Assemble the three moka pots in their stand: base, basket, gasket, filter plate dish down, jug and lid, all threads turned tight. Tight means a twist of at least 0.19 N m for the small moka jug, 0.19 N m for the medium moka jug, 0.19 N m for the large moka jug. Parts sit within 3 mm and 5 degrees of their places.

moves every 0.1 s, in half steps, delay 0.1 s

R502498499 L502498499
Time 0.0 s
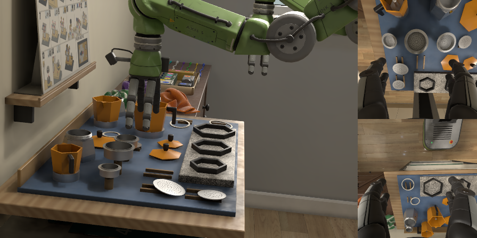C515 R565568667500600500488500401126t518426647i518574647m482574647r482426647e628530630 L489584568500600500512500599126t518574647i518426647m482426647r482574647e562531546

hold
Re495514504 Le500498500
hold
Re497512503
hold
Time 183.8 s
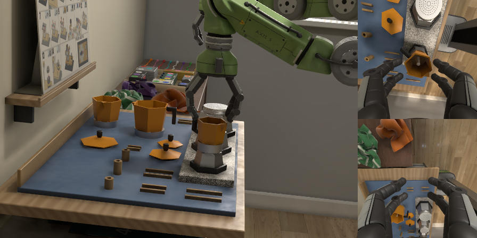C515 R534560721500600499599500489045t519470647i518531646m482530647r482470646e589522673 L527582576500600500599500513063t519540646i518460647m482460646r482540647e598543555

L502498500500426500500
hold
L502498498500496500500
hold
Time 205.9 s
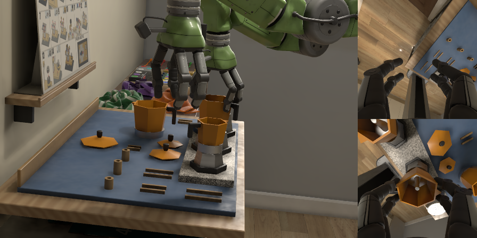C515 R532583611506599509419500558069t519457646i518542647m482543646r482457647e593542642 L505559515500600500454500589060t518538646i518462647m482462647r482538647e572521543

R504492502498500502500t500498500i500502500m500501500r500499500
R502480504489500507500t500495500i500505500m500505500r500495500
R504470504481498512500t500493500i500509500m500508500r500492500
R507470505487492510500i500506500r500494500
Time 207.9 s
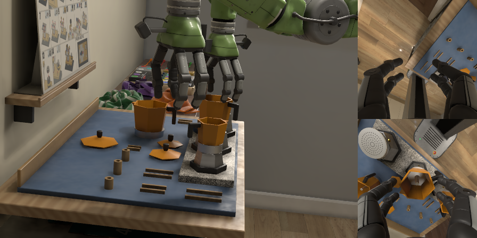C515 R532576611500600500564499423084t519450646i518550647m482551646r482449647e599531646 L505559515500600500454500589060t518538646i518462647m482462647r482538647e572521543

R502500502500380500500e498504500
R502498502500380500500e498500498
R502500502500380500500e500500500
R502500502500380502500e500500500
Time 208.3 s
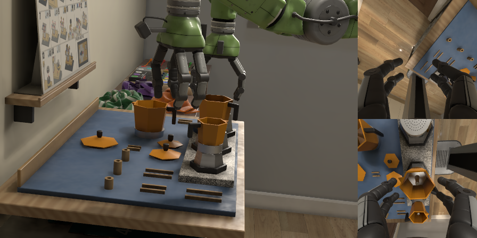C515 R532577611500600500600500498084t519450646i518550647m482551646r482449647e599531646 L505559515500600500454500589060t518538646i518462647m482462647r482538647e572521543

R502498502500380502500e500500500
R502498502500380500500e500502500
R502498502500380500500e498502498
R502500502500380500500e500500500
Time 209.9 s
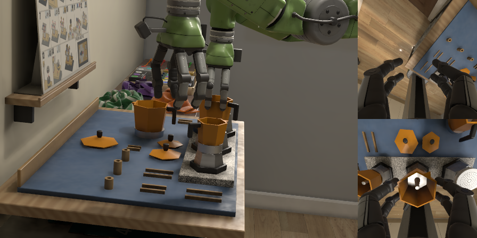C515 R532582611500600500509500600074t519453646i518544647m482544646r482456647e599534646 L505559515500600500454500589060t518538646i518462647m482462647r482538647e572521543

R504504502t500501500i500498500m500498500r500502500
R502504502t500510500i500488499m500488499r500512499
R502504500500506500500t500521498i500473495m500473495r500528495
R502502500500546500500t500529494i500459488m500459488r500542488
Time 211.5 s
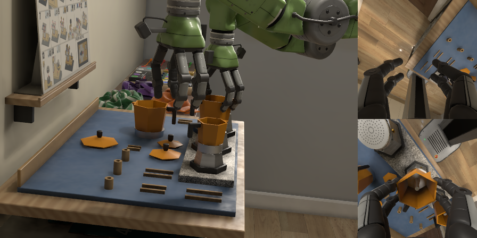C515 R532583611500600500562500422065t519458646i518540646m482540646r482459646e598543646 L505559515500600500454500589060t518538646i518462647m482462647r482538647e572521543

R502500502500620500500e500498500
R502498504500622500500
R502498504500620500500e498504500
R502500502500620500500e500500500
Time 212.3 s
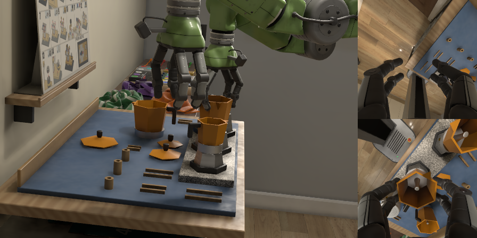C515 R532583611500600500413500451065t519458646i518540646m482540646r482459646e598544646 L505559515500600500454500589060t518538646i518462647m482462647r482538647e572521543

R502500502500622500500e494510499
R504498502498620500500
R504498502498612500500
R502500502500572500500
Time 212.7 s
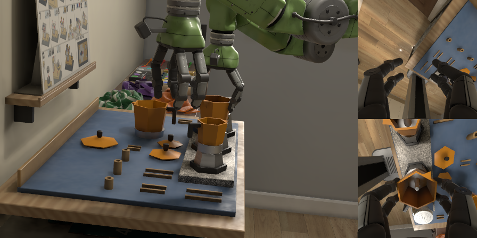C515 R532584611499600500406499534065t519458646i518540646m482540646r482459646e597546645 L505559515500600500454500589060t518538646i518462647m482462647r482538647e572521543

R502500500500528500500
hold
hold
R502498502t500520496i500467492m500467492r500533492
R502496502t500507499i500488499m500488499r500512499
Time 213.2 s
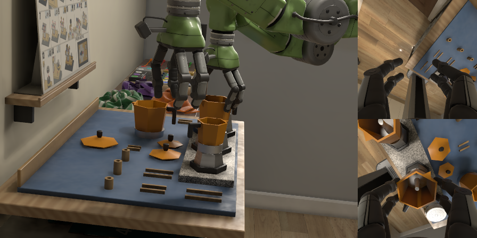C515 R532584611499600500416499554066t519458646i518540646m482540646r482458646e597548645 L505559515500600500454500589060t518538646i518462647m482462647r482538647e572521543

Rt500499500i500501500m500501500r500500501
R502494500t500499500i500501500m500501500r500499500
R504492500t500499500i500501500m500501500r500499500
R502490502t500498500i500501500m500501500r500498500
R502480502t500495500i500506500m500506500r500495500
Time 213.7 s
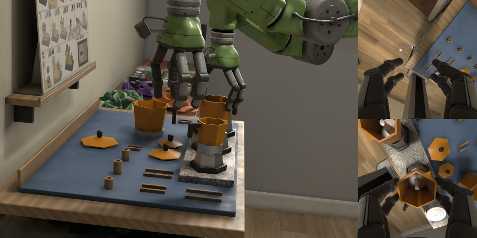C515 R533583611500600500416500554071t519455646i518543646m482543646r482456647e597547645 L505559515500600500454500589060t518538646i518462647m482462647r482538647e572521543

R502472502t500494500i500507500m500507500r500494500
R502472502500492500500t500497500m500506500r500497500
R502478502500478498500i500502500m500502500
R502488502500440498500
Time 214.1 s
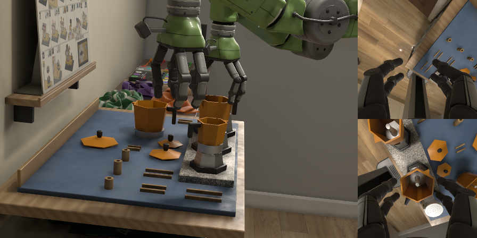C515 R532578611500600500414500550083t519450646i518549647m482550646r482451647e596544645 L505559515500600500454500589060t518538646i518462647m482462647r482538647e572521543

R502496502500402500500m500499500
R502500502500384500500
R502498502500380500500
R502498502498378500500
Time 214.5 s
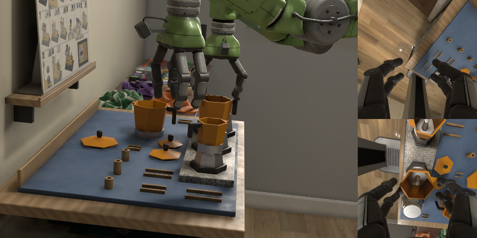C515 R532577611500600500401500485082t519451646i518549647m482549646r482451647e597540645 L505559515500600500454500589060t518538646i518462647m482462647r482538647e572521543

R502500502498378500500
R502498502500378502500
R502498502500378502500
R502500502500378500500
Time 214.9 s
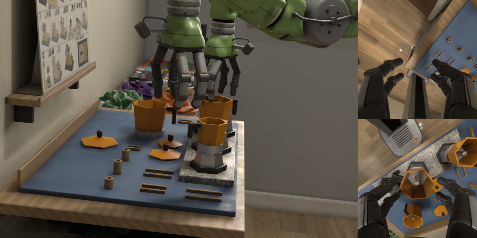C515 R532577611500600500449500414082t519451646i518549647m482549646r482451647e598536646 L505559515500600500454500589060t518538646i518462647m482462647r482538647e572521543

R502500502500378500500
R502500502500378500500
R502498502500378500500e502488502
R502498502500378500500e500498500
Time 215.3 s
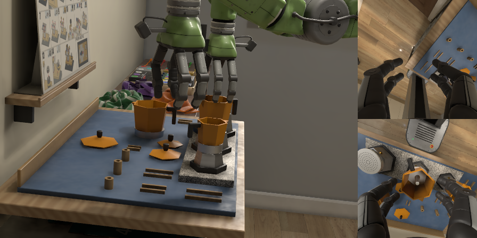C515 R532577611500600500533500406082t519451646i518549647m482549646r482451647e599532646 L505559515500600500454500589060t518538646i518462647m482462647r482538647e572521543

R502498502500378500500e500504500
R502500502500378500500
R502500502500378500500e502498500
R502498502498378500500e500502500
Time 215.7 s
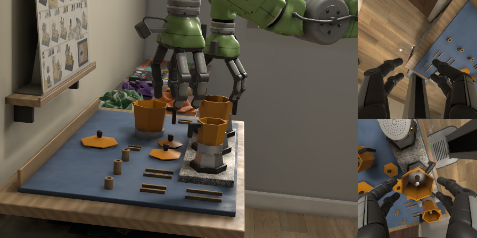C515 R532577611501600500594500465082t519451646i518549647m482549646r482451647e599531646 L505559515500600500454500589060t518538646i518462647m482462647r482538647e572521543

R502498502498378500500e500504500
R502498502500378502500e500502500
R502500502500378502500e500500500
R504500502500378500500e500500500
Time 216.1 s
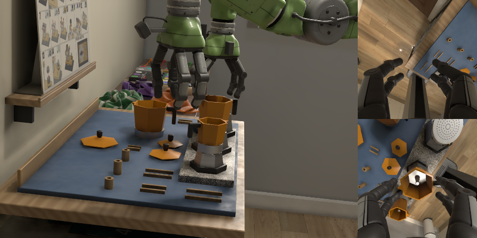C515 R532577611500600500587500550082t519451646i518549647m482549646r482451647e599531646 L505559515500600500454500589060t518538646i518462647m482462647r482538647e572521543

R502498502500378500500e500500500
R502498502500378500500e500498500
R502498500500378500500e500498500
R502500502498378500500e500502500
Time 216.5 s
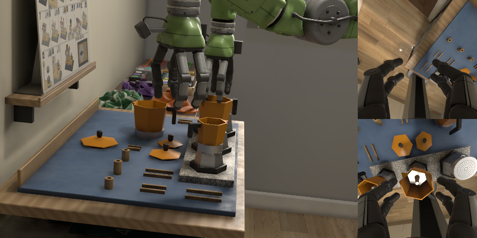C515 R532577611500600500517500599082t519451646i518549647m482549646r482451647e599531646 L505559515500600500454500589060t518538646i518462647m482462647r482538647e572521543

R502500502498386500500
R502498502500426500500
hold
hold
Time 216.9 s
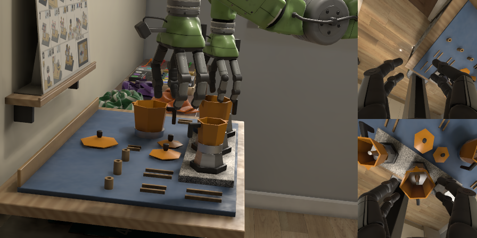C515 R532577611500600500454500589082t519451646i518549647m482549646r482451647e599530646 L505559515500600500454500589060t518538646i518462647m482462647r482538647e572521543

R502500502
hold
hold
hold
R502500502
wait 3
R502510502t500505500i500495500m500495500r500505500
R502522502
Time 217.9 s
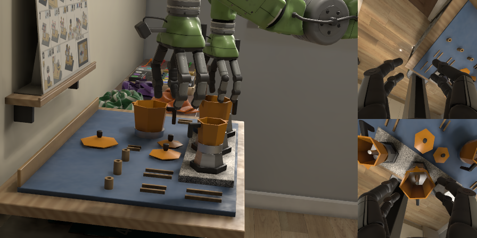C515 R532577611500600500454500589082t519451646i518549647m482549646r482451647e599530646 L505559515500600500454500589060t518538646i518462647m482462647r482538647e572521543

R502528502i500495500m500495500r500505500
R502524502i500495500m500495500r500505500
R502514502t500502500i500495500m500495500r500505500
R502508502t500505500i500495500m500495500r500505500
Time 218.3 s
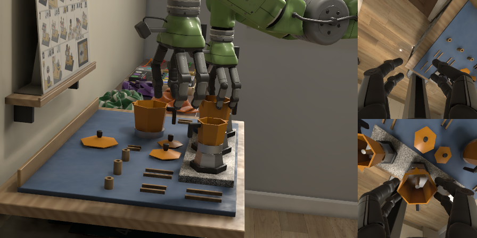C515 R532582611500600500454500589072t519456646i518544646m482544646r482457647e599533647 L505559515500600500454500589060t518538646i518462647m482462647r482538647e572521543

Ri500495500m500495500r500505500
R502502502t500505500i500495500m500495500r500505500
R502502502t500505500i500495500m500495500r500500499
R502504502500506500500t500501500i500498500m500498500r500502500
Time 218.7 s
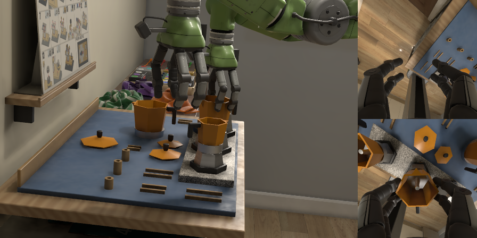C515 R532583611500600500454500589063t519460646i518539647m482539647r482461647e599533647 L505559515500600500454500589060t518538646i518462647m482462647r482538647e572521543

R502502502500546500500t500511498i500483497m500483497r500518497
R502500502500590500500t500523495i500467491m500467491r500534491
R502498502500614502500t500530492i500458485m500458485r500543485
R502498500500620502500t499529492
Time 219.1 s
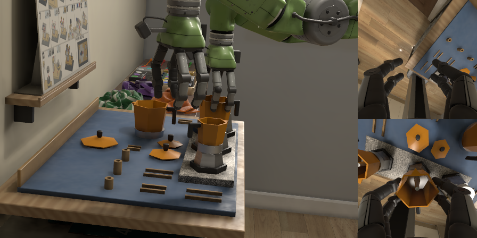C515 R532584611501600500484500599058t519462646i518537646m482536646r482462646e599535647 L505559515500600500454500589060t518538646i518462647m482462647r482538647e572521543

R502498500500618500500
R502498502500618500500
R500498502500620500500
R500498502500620500500
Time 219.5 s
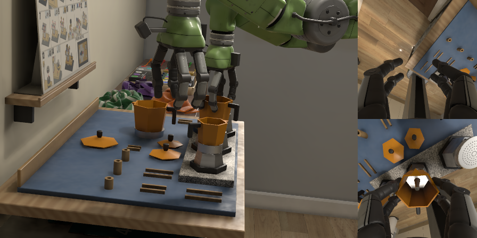C515 R532584611500600500564500577057t519463646i518536646m482536646r482463646e599540646 L505559515500600500454500589060t518538646i518462647m482462647r482538647e572521543

R502498502500618500500
R502498502500618500500
R502498502500618500500e498504498
R502498502500618500500
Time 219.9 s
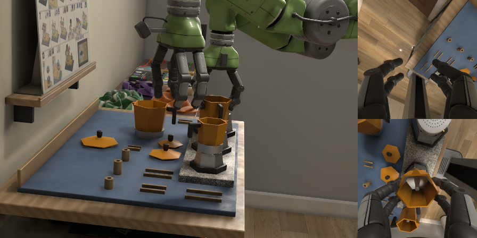C515 R532584611500600500600500502057t519463646i518536646m482536646r482463646e598544646 L505559515500600500454500589060t518538646i518462647m482462647r482538647e572521543

R502498502500618500500e498500500
R502498502500618500500e498500500
R502498502500620500500e500496500
R502498502500618500500e498500500
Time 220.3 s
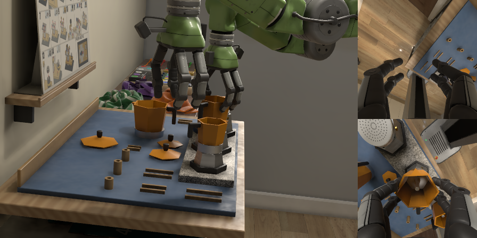C515 R532584611500600500568500426057t519463646i518536646m482536646r482463646e598544646 L505559515500600500454500589060t518538646i518462647m482462647r482538647e572521543

R502498502500618500500e498502498
R502498502500618500500e498500500
R502498502500620500500e500498500
R502498502500612500500
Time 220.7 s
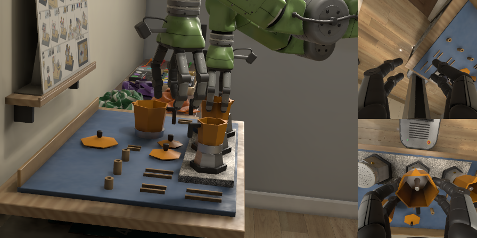C515 R532584611500600500489500401057t519463646i518536646m482536646r482463646e598544646 L505559515500600500454500589060t518538646i518462647m482462647r482538647e572521543

R502498502500570500500
R502498502500528500500
hold
hold
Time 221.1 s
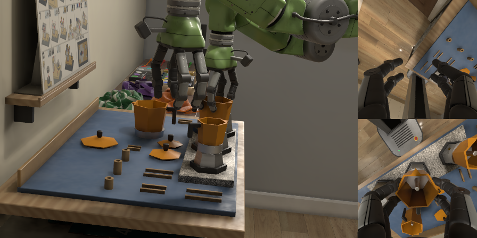C515 R532584611500600500440500420057t519463646i518536646m482536646r482463646e597545645 L505559515500600500454500589060t518538646i518462647m482462647r482538647e572521543

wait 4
R504496502
hold
hold
R502498502
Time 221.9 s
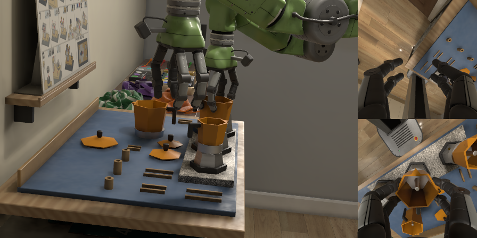C515 R532584611500600500440500420057t519463646i518536646m482536646r482463646e597545645 L505559515500600500454500589060t518538646i518462647m482462647r482538647e572521543

R502498502500508500500
R502498502500522500500
R502496502500532500500
R502496502500536500500
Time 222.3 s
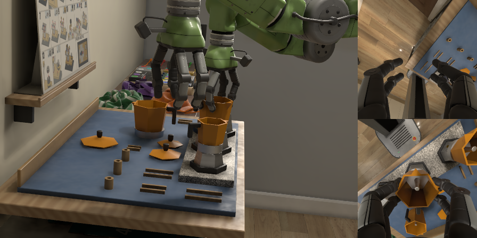C515 R532584611500600500433500426057t519463646i518536646m482536646r482463646e597546645 L505559515500600500454500589060t518538646i518462647m482462647r482538647e572521543

R502498502500538500500
R502498502500538500500
R502498502500538500500
R502496502500536500500
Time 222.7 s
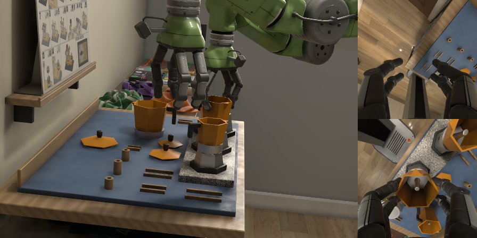C515 R532584611500600500415500447057t519463646i518536646m482536646r482463646e597547645 L505559515500600500454500589060t518538646i518462647m482462647r482538647e572521543

R502496502500536500500
R502498502500536500500
R502498502500538500500
R502496502500538500500
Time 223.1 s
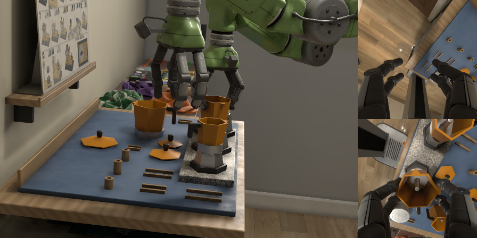C515 R532584611500600500405500470057t519463646i518536646m482536646r482463646e596548645 L505559515500600500454500589060t518538646i518462647m482462647r482538647e572521543

R504496502500538500500
R502498502500538500500
R502498502500538500500
R502496502500538500500
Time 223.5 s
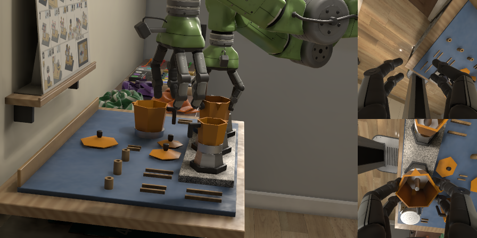C515 R532584611500600500400500496057t519463646i518536646m482536646r482463646e596549645 L505559515500600500454500589060t518538646i518462647m482462647r482538647e572521543

R502496502500534500500
R502496502500524500500
R502498502500498500500
hold
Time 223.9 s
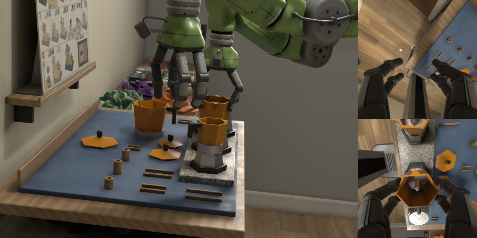C515 R532584611500600500401500513057t519463646i518536646m482536646r482463646e596549645 L505559515500600500454500589060t518538646i518462647m482462647r482538647e572521543

hold
hold
hold
Rt499524494i500465489m500465489r500536490
R502496502t500510498i500484497m500484497r500516497
